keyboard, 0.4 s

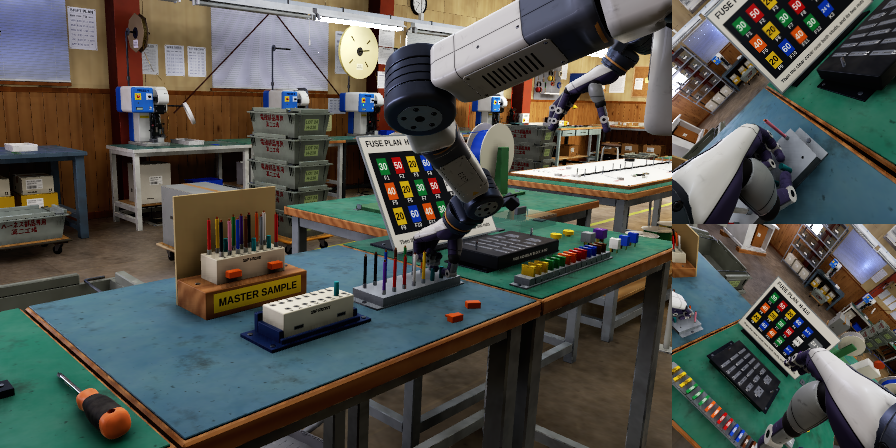R 547 51 1380, 0 100 0, -80 0 59, 96, tips 15 -12 123, 21 106 124, 4 106 125, -13 107 122, -28 104 102. L 214 347 1183, -3 100 7, 48 8 -88, 6, tips 17 -32 106, 18 -62 108, 6 -44 74, -10 -40 66, -21 -39 60. Base. Camera 372, 0 20 98, 100 -2 0

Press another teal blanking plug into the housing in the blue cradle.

L> e1 x6 thumb 1 -5 0 index 1 4 0
